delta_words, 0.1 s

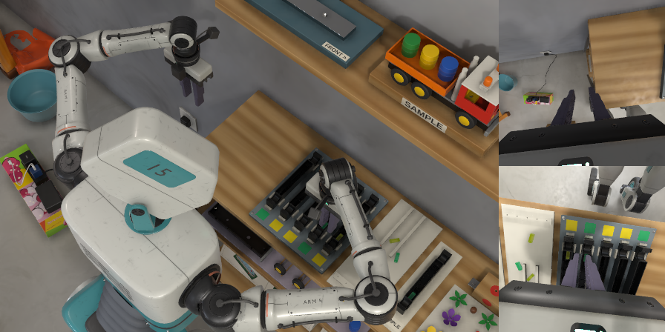R 162 1682 806, 0 100 0, -73 0 68, 16. L -185 1602 1151, 0 100 0, 74 0 -68, 35. Base. Camera 1734, -2 86 50, 100 2 0

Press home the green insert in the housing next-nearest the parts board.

R right 3 down 11 near 1
